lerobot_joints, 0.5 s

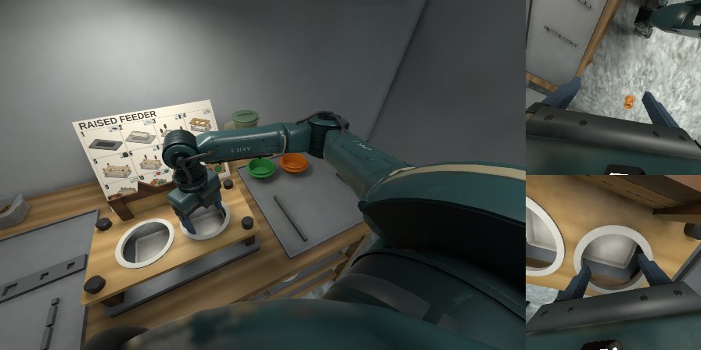R joints 77 33 -82 105 -100 94 51, 426 -106 118, -2 -1 -100, 34 -94 0, 84. L joints 108 105 -79 132 106 -113 131, 238 411 277, 1 0 -100, -98 -18 -1, 110. Torso joints 399. Base. Head -36 42. Camera 97 -49 534, 60 -44 -67, -59 -81 0
{"right_j1.pos": 76.7, "right_j2.pos": 32.9, "right_j3.pos": -82.5, "right_j4.pos": 105.0, "right_j5.pos": -100.0, "right_j6.pos": 94.0, "right_j7.pos": 51.1, "right_grip.pos": 77, "left_j1.pos": 107.6, "left_j2.pos": 104.5, "left_j3.pos": -78.9, "left_j4.pos": 132.3, "left_j5.pos": 106.2, "left_j6.pos": -113.2, "left_j7.pos": 130.9, "left_grip.pos": 100, "t1.pos": 398.9, "forward.pos": 0.0, "left.pos": 0.0, "turn_left.pos": 0.0, "pan.pos": -36.3, "tilt.pos": 42.0}

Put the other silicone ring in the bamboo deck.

{"right_j1.pos": 75.9, "right_j2.pos": 32.7, "right_j3.pos": -83.0, "right_j4.pos": 104.5, "right_j5.pos": -100.8, "right_j6.pos": 93.2, "right_j7.pos": 50.9, "right_grip.pos": 89, "left_j1.pos": 107.5, "left_j2.pos": 104.4, "left_j3.pos": -79.0, "left_j4.pos": 132.2, "left_j5.pos": 106.1, "left_j6.pos": -113.1, "left_j7.pos": 130.9, "left_grip.pos": 100, "t1.pos": 398.9, "forward.pos": 0.0, "left.pos": 0.2, "turn_left.pos": 0.0, "pan.pos": -36.3, "tilt.pos": 42.0}
